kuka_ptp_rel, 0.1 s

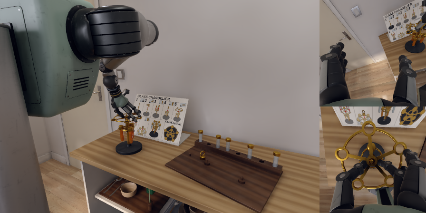R joints 98 -4 -120 84 -66 -10 -82, 577 32 1008, 36 -10 -93, -16 -99 5, 22, tips 0 -21 145, 23 77 145, 0 18 146, -23 79 145. L joints -31 32 65 142 -68 -4 135, 424 412 1217, 89 -24 -38, -40 -81 -43, 126, tips 0 76 145, 23 -74 147, 0 -74 147, -23 -74 147. Torso joints 880. Base. Camera -352 -468 1345, 92 29 -26, 29 -96 -3

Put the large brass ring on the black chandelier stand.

R: GRIP(33.8)
R: SET_thumb({thumb_x 0.0, thumb_y -2.8, thumb_z 0.1})
R: SET_index({index_x 0.0, index_y 7.0, index_z -4.0})
R: SET_middle({middle_x 0.0, middle_y 2.1, middle_z 0.0})
R: SET_ring({ring_x 0.0, ring_y 6.9, ring_z -3.9})
L: PTP_REL {A1 -0.02, A2 -0.03, A3 0.06, A4 0.00, A5 -0.01, A6 0.05, A7 -0.01}
